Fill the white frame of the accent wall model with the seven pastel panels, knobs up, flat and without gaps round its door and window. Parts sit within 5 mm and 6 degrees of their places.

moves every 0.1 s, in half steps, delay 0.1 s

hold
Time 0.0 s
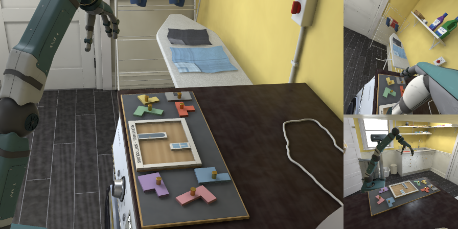C532 R455618531500600500546500589096t515488623i524605624m506606625e419633452

hold
Ri501500500
Ri502500500m501500500
Rm502500500
Rm502500500
hold
Ri501500500
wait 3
Re496492491
Re491482482
R499500498e487476477
Re488474474
Re487470473
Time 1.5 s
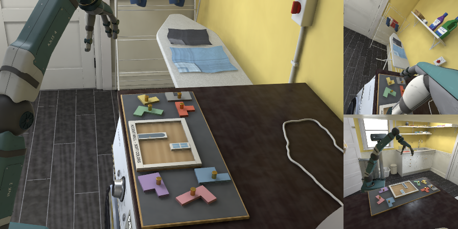C532 R455618531500600500546500589096t515488623i524605624m506606625e417630449

Re486466471
Re486464471
Re486462471
Re486458471
Re486456471
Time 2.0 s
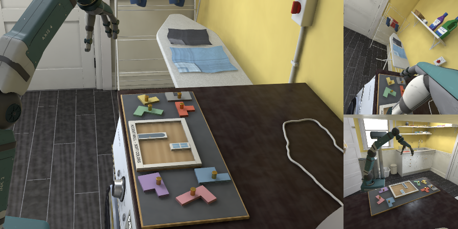C532 R455618532500600500546500589096t515488623i524605624m506606625e413621442

Re487456473
Re487454473
Re488452474
R500502500e487452477
Re488454479
